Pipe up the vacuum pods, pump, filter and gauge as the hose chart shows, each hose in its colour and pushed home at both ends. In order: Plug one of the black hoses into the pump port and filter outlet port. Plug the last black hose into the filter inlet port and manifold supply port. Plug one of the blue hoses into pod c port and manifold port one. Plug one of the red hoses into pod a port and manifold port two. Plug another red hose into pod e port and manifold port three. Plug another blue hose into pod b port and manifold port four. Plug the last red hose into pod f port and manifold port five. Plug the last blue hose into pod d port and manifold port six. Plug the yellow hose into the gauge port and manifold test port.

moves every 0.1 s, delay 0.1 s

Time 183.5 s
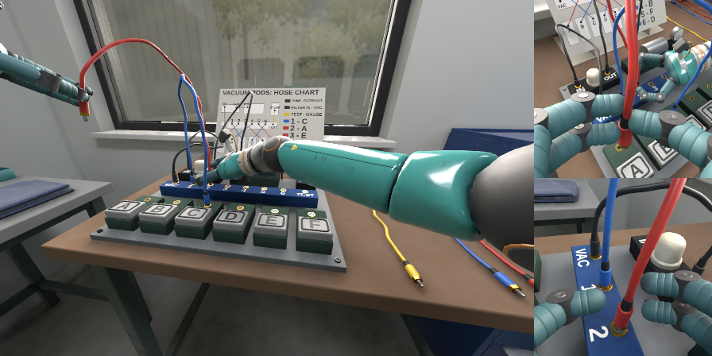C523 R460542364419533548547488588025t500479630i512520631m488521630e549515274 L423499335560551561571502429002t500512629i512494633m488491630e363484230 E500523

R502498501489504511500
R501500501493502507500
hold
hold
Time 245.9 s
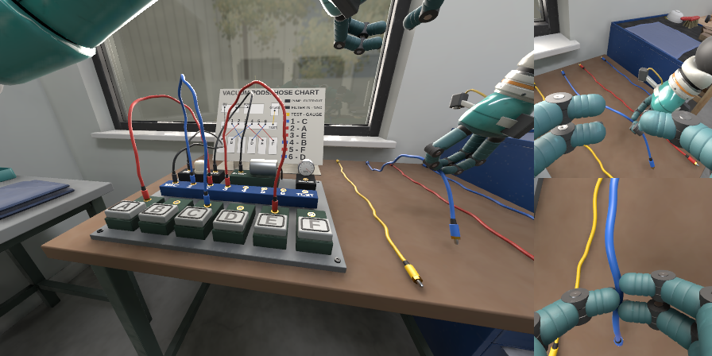C523 R588529339479591536597515519000t500489630i512506631m488503631e625492250 L549477329580535548556485418025t500521630i512479631m488480630e435492286 E500523

R492475513516492507500 L530527507492497499500e531510496
R491471512516493505500 L522535506495498499500e522517493
R490467512516495503500 L515542506497499500500e513520492
R489461512516497501500 L510546505498499500500
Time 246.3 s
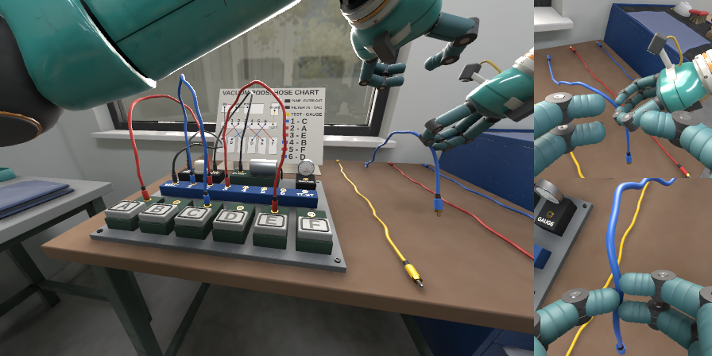C523 R584517344467578553593516534000t500489630i512506631m488503631e627493246 L561490332579539547558476422025t500521630i512479631m488480630e448495284 E500523

R489457512517498499500 L507549505
R488453512517500498500 L505536503
R487452512517500497500 L502517501
R491463509513500498500
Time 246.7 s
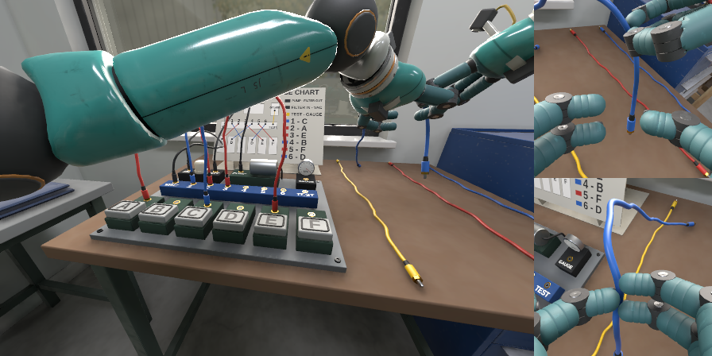C523 R579498350467563570592505539000t500489630i512506631m488503631e628490246 L565507334579540547559474423025t500521630i512479631m488480630e451504281 E500523

R496484504506500499500
hold
hold
hold
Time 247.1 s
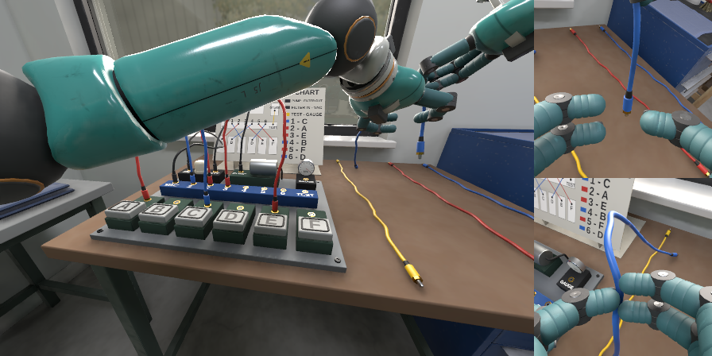C523 R577490352468558575592500539000t500489630i512506631m488503631e628488248 L564507334579540547559474423025t500521630i512479631m488480630e451505280 E500523

Ri500494496
hold
hold
hold
